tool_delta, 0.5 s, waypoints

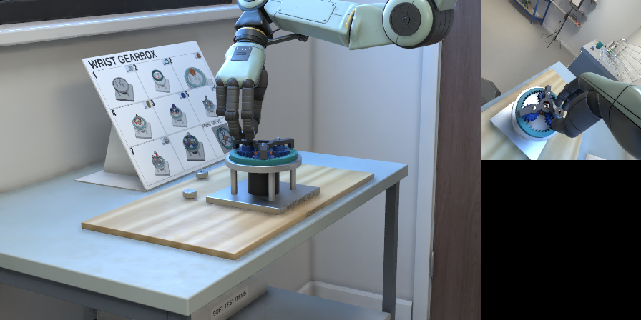R 10 307 1490, 0 100 -2, -36 -1 -93, 29, tips 19 32 148, 31 80 150, 8 80 150, -13 48 80. Camera 451, 0 24 97, 100 2 0

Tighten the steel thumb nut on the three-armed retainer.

R500501500500499514488t500507500i500493500m500496499r500500500
